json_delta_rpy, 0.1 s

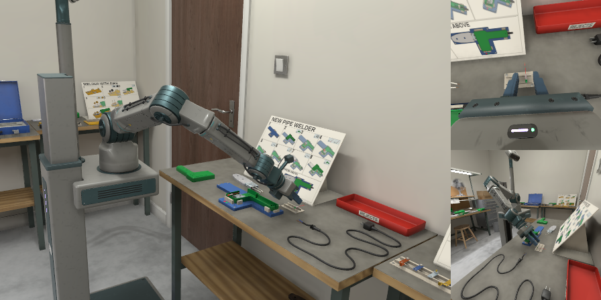R 543 -463 51, 75 2 -66, 3 -100 0, 30. Base. Camera -381 -1398 575, 53 80 -26, 84 -54 4

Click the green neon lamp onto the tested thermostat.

{"arm": {"position": {"x": 1.0, "y": 0.7, "z": -7.1}, "grip": 0.13}}
